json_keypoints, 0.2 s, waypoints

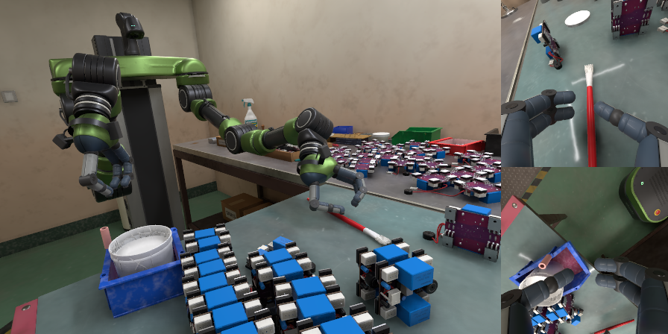R 672 -247 134, 1 9 -100, -79 61 4, 26, tips 0 -22 129, 12 21 130, -12 21 130. L 921 157 38, 79 -2 -62, -28 -90 -33, 23, tips 0 21 129, 12 -20 131, -12 -20 131. Camera 1245 -313 290, -80 55 -25, 58 81 -10
{"right": {"points": [670.2, -256.8, 253.2, 690.0, -260.5, 132.7, 653.9, -232.6, 134.5], "thumb": [0.0, -22.0, 129.4], "index": [11.5, 20.9, 130.3], "middle": [-11.5, 20.9, 130.3]}, "left": {"points": [826.3, 159.1, 111.8, 914.7, 137.1, 30.8, 927.0, 176.1, 45.2], "thumb": [0.0, 20.7, 129.4], "index": [11.5, -19.7, 130.9], "middle": [-11.5, -19.7, 130.9]}}

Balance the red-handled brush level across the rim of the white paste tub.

{"right": {"points": [670.1, -256.6, 253.1, 690.1, -260.6, 132.6, 653.6, -232.3, 134.5], "thumb": [0.0, -22.5, 129.2], "index": [11.5, 21.1, 130.4], "middle": [-11.5, 21.1, 130.4]}, "left": {"points": [826.1, 158.1, 104.9, 914.5, 136.1, 23.9, 926.7, 175.2, 38.2], "thumb": [0.0, 20.9, 129.5], "index": [11.5, -19.7, 131.0], "middle": [-11.5, -19.7, 131.0]}}
